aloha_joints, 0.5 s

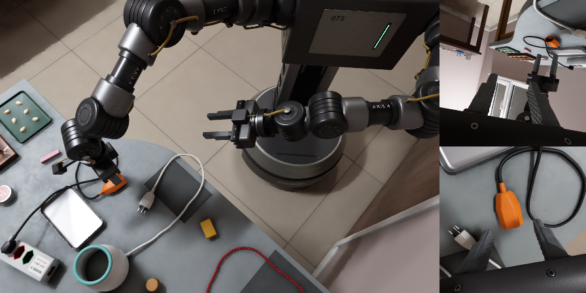R joints -51 141 -4 63 -34 54 -18, 539 -650 76, 0 0 -100, -71 -71 0, 58. L joints 96 -18 -89 71 -25 9 -87, 434 -379 187, -10 -91 -41, 99 -11 0, 44. Torso joints 552. Camera 829 -332 925, -42 -3 -91, -7 100 1
[1.680, -0.320, -1.555, 1.238, -0.428, 0.155, -1.521, 0.40, -0.888, 2.465, -0.078, 1.095, -0.599, 0.941, -0.317, 0.53, 0.552]

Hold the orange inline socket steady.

[1.680, -0.320, -1.555, 1.238, -0.428, 0.156, -1.521, 0.40, -0.950, 2.430, -0.019, 1.140, -0.569, 0.830, -0.269, 0.53, 0.552]
